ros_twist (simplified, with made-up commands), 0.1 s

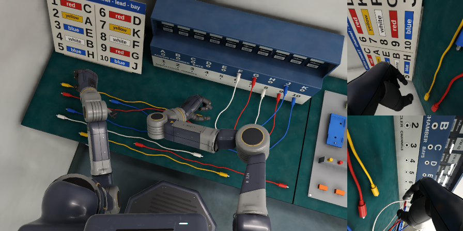R 492 -26 80, 10 -80 -60, 99 10 3, 13, tips 15 27 124, 15 67 126, 6 44 74, -10 41 66, -21 39 60. L 469 480 79, 4 80 -60, -100 2 -3, 13, tips 15 -27 124, 15 -66 125, 7 -43 74, -10 -41 66, -21 -39 60. Base. Camera 149 -10 1148, 27 9 -96, 29 -96 -1

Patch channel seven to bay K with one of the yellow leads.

right_twist: {linear: {x: -0.004, y: 0.102, z: -0.053}, angular: {x: 0.17, y: 0.04, z: -0.16}}
right_gripper: {position: 0.013}
right_thumb: {thumb_x: 0.000, thumb_y: 0.000, thumb_z: 0.000}
right_index: {index_x: 0.000, index_y: 0.000, index_z: 0.000}
right_middle: {middle_x: 0.000, middle_y: 0.000, middle_z: 0.000}
right_ring: {ring_x: 0.000, ring_y: 0.000, ring_z: 0.000}
right_little: {little_x: 0.000, little_y: 0.000, little_z: 0.000}
left_twist: {linear: {x: -0.019, y: 0.186, z: -0.055}, angular: {x: -0.10, y: -0.03, z: 0.21}}
left_gripper: {position: 0.012}
left_thumb: {thumb_x: 0.000, thumb_y: 0.000, thumb_z: 0.000}
left_index: {index_x: 0.000, index_y: 0.000, index_z: 0.000}
left_middle: {middle_x: 0.000, middle_y: 0.000, middle_z: 0.000}
left_ring: {ring_x: 0.000, ring_y: 0.000, ring_z: 0.000}
left_little: {little_x: 0.000, little_y: 0.000, little_z: 0.000}
cmd_vel: {linear: {x: 0.000, y: 0.000}, angular: {z: 0.00}}
